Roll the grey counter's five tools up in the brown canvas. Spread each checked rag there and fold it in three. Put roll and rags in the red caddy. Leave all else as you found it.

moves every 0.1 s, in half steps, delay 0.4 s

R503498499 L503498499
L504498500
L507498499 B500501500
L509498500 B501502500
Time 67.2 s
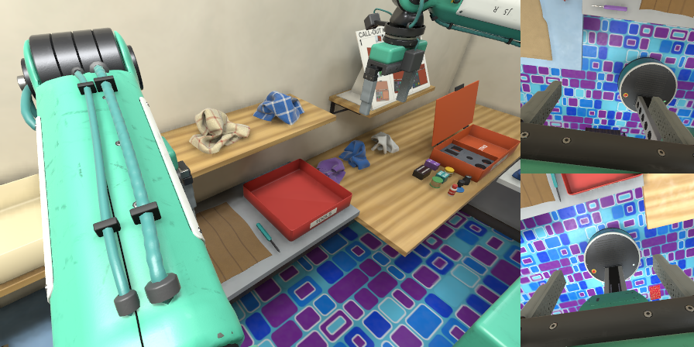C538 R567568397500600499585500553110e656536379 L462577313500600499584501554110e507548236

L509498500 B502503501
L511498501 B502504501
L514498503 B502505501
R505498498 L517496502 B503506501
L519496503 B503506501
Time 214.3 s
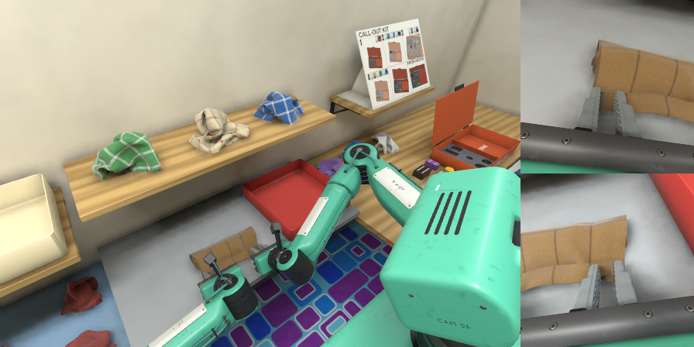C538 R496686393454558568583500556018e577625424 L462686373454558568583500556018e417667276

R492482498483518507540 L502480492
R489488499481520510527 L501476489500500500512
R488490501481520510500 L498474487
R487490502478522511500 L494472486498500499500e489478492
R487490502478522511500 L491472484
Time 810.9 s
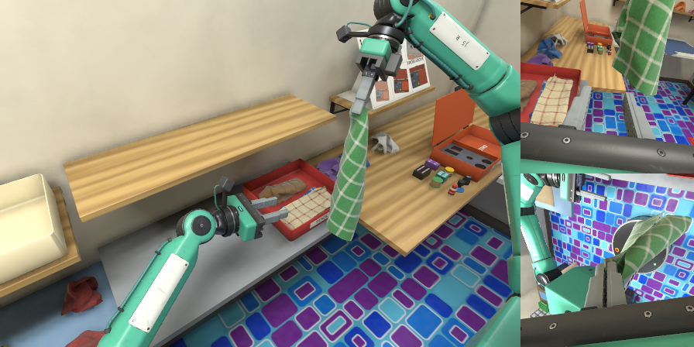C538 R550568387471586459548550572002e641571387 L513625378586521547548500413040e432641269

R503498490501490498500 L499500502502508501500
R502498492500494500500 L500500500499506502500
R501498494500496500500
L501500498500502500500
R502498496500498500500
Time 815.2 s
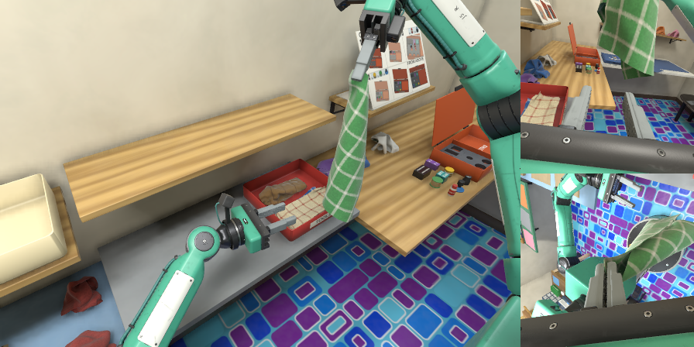C538 R546550387465579450538561569002e629565384 L519626373589502546546501411040e435655267

R492466503496506507500 L512500486505494491500
R494466503496506507500 L512498486505494491500
R495470502495506504500 L512498486505494491500
R495474502495504504500e477486488 L509498487504496493500
R495476502495504504500e480486487 L507498490503496495500
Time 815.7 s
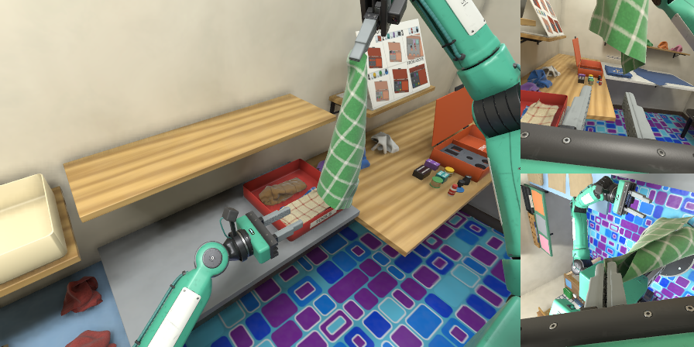C538 R543540389458574447538567564002e624562382 L522626369586492551551500414040e436662263

R496478500e481488488 L506498492502496496500
R498484499499502502500e487490491 L506500492502498496500
R500490500499502502500e490492493
R501494498e492496494 L504498497
Re491498495
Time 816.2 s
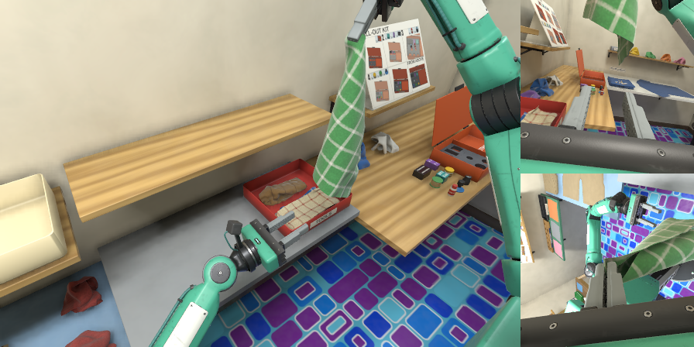C538 R542533390453570447538571560002e620559379 L524626367582485555555500417040e437666260

L502498496
hold
R501498498499500502500
R501498498
hold
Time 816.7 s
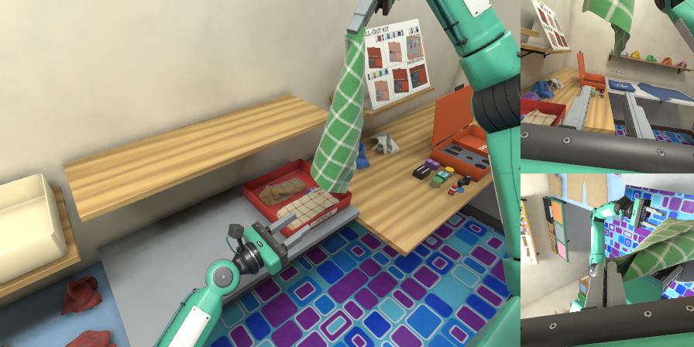C538 R541530391452570447538571559002e619557377 L525626366582483555556500417040e437668260

hold
hold
hold
hold
hold
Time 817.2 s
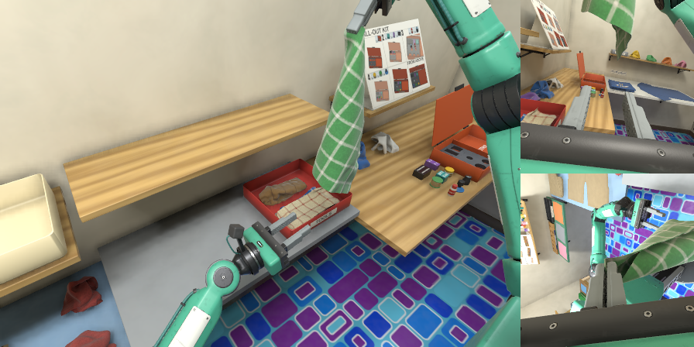C538 R541530391451569446538572558002e619557377 L525626366582483555556500417040e437668260

hold
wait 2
L503498499503500499490
L506498501
L512496504501500498500
L518492505502500496500e506500514
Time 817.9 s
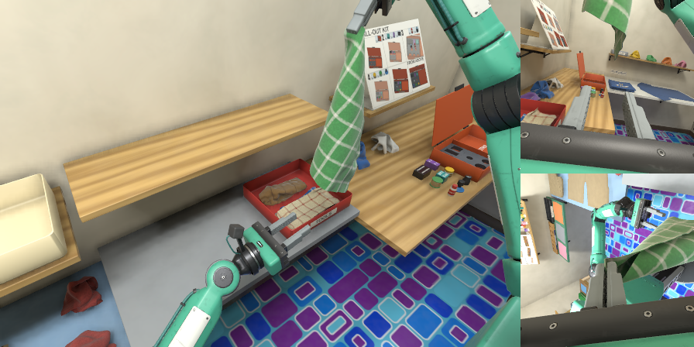C538 R541530391451569447538572558002e619557377 L525626366582483555556500417040e437668260

L521492507503500495500
L525490509503500495500
L528490510505500496500
L527490512505500496500
L527490510503500495500
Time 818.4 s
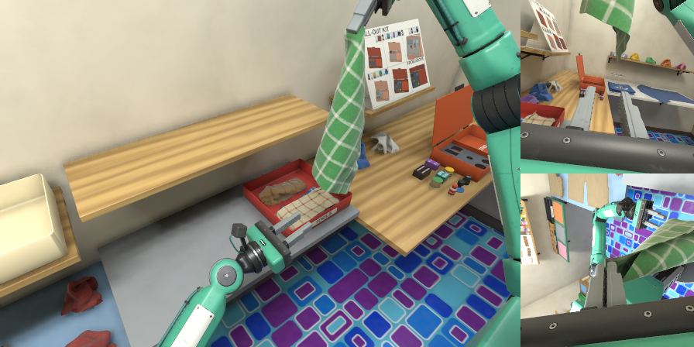C538 R541530391451569447538572558002e619557377 L527625367581481555556500417030e438668262

L527490510503500495500
L527490510505500496500
L527490510505500496500
L522490509503500495500
L517492507503500495500
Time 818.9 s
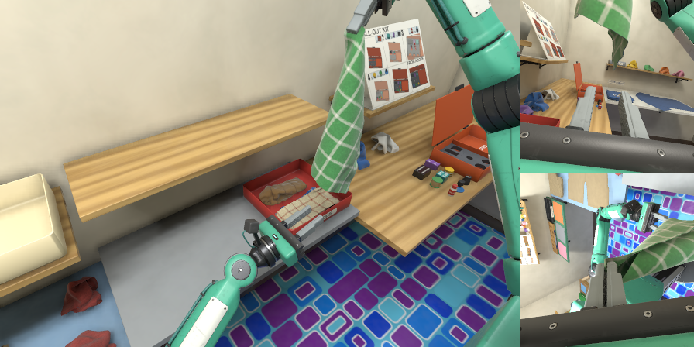C538 R541530391451569446538572558002e619557377 L535623371580474554556500417030e444672270

L512494502
hold
hold
hold
R500498496 L503498499
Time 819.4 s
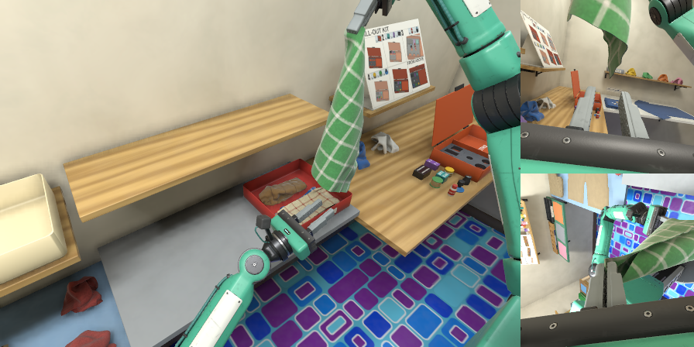C538 R541530391451569446538572558002e619557377 L541621374579469553556500417030e449675275

L504498500
L508498502501500498500
L513496505502498496500
L517496507
L520496509503496499500e509500516
L520496509504496497500e513502518
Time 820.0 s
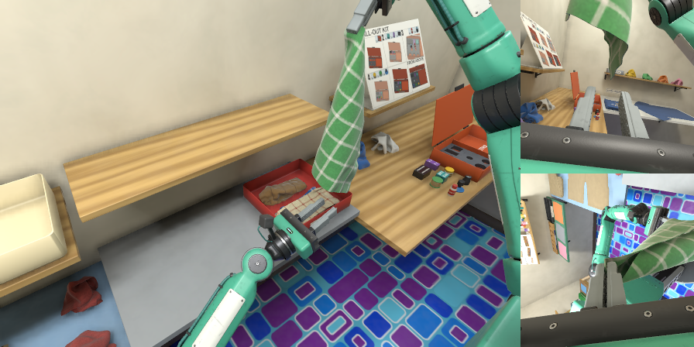C538 R541530391451569446538572558002e619557377 L542620374579469553556500417030e450676276

L520494509503496495500e518510517
L520492509503496495500
L519490508506496494500
L515486506507494490500
L513484505509494487500
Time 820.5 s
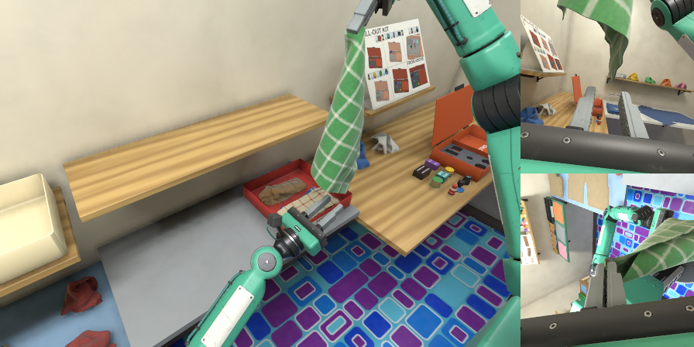C538 R541530391451569446538572558002e619557377 L547620377577466554558501418030e452676280

L512482502511494488500
L510482503511494488500
L510482503508494489500
L510484503507496490500
L509486505506498494500
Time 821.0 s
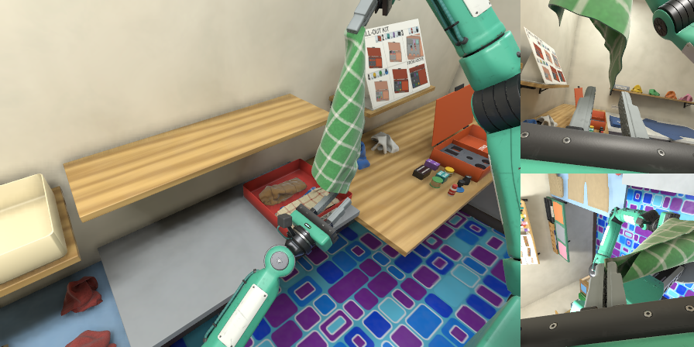C538 R541530391451569446538572558002e619557377 L551617380571456555561500421030e461684284

L509488505503498495500
L509488505503498495500
L509490505
L509490505504498497500
L507488504504498497500
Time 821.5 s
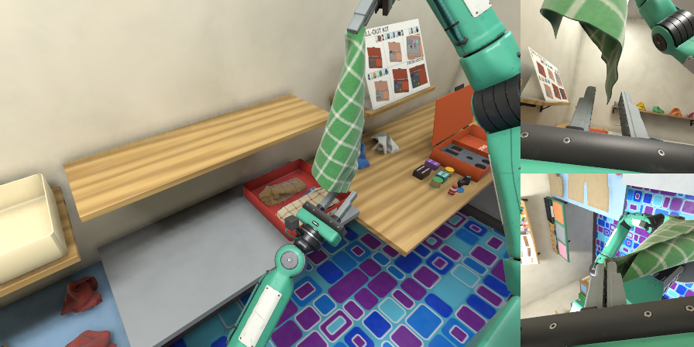C538 R541530391451569446538572558002e619557377 L554613382564446554565501424030e476693288

L506490501502500496500
L504492500502500496500
L504494500
hold
hold
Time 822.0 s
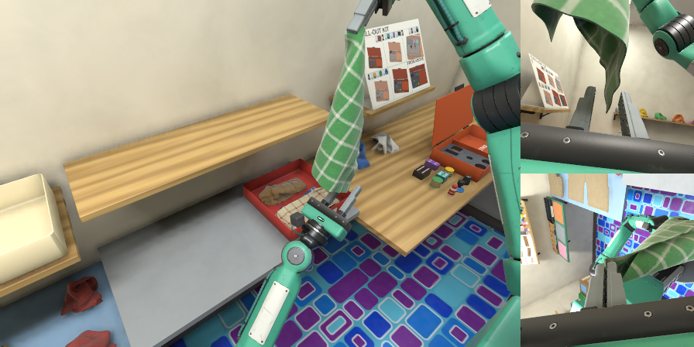C538 R541530391451569446538572558002e619557377 L557610384562443554566500425030e481695290

hold
hold
hold
L499498497500500500470
hold
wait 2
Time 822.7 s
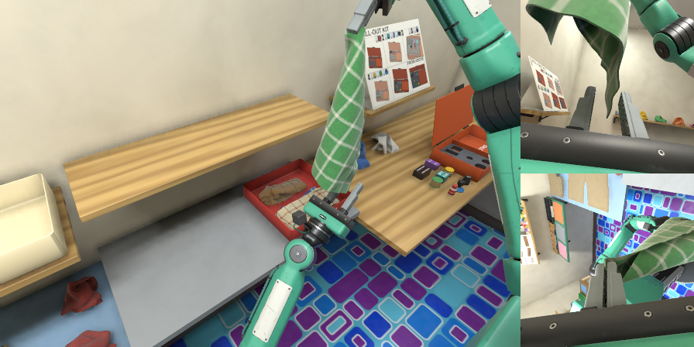C538 R541530391451569446538572558002e619557377 L557609384561441553566500425030e483696291

hold
hold
R514500503497506496500 L489496490497500505500
R527500512494512494500 L479492484492500511500
R534500518493514496500 L474488482490502515500
R535504519493514496500 L471488482487502516500
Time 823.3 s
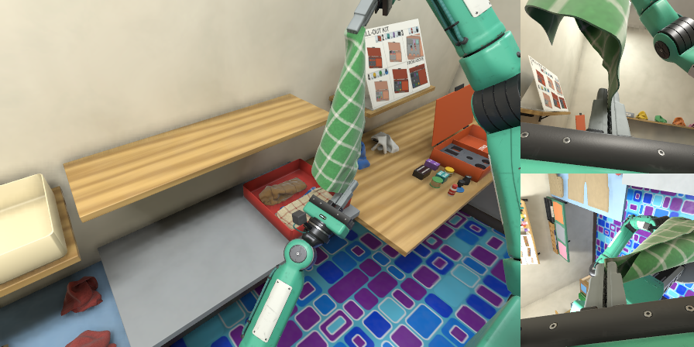C538 R541530391451569446538572558002e619557377 L557609385561441553566500425002e483696291

R536506517492514494500 L471488482487500516500
R536506517492516494500 L471486482486500518500
R534510518492516494500e532506503 L469484481486502518500
R534512518490516493500e531508501 L467482480486502518500
R535514516490518493500 L467482480485502519500
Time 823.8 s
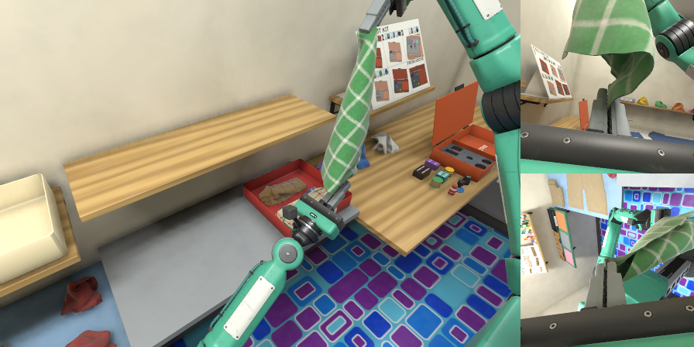C538 R549531396448568448547573549002e625559379 L551608381567454558565500424002e461679289

R535516516492518494500 L466482482484502521500
R532518517492518494500 L467480480484502521500
R528518515490520493500 L467478480483502518500
R526520511489520492500 L465476481483500520500e479408457
R524524510489520492500 L463476480483500523500e487416459
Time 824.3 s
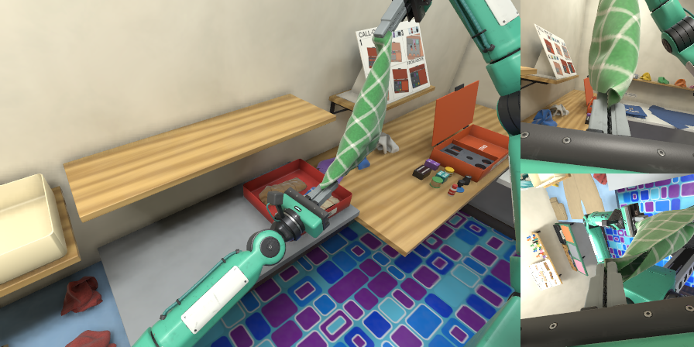C538 R559535402445567451559573534002e636561380 L542604377574475562564501423002e439645281

R522528509487518495500 L460474481482500522500e492422460
R520534509484518496500 L461470479483502520500e496432461
R520542509484520496500 L461468479482502522500e499436463
R520548509484520496500 L458464480482500522500
R521554507484518496500 L459462479483500523500
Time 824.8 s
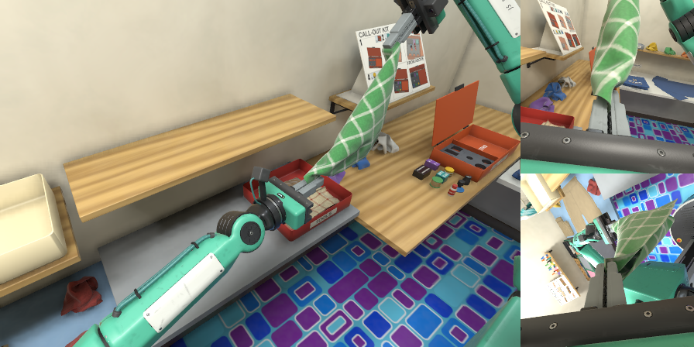C538 R566542407440566455568571515002e647566381 L532599372577500564564501423002e431616268

R518558505482518495500 L458462480483500523500
R516560504482520495500e548538498 L461460484481500524500
R512560502482520495500e548536496 L466460487481500524500
R512556499482520495500e540536496 L473462488481502524500
R507554499482520495500e536536496 L478464491483500523500
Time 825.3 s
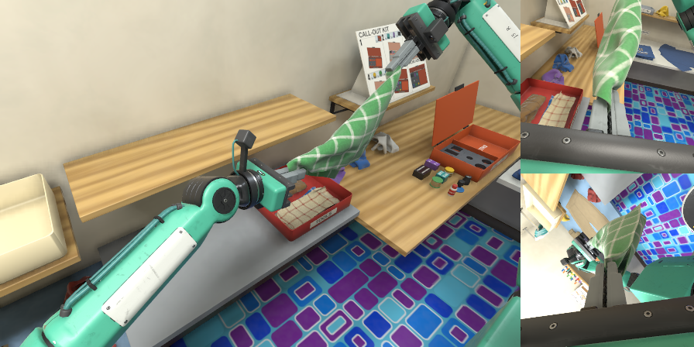C538 R572555409435562456572569491002e661576383 L521590367574527562564501423002e431598258

R502550496481518497500e530536498 L482464495490498524500
R497548492480516499500e529534497 L486464497493500526500
R494546490479516500500e527532496 L488466496495500527500
R490544488479516500500 L488466498497498528500
R487544486479516500500 L490466497498498526500
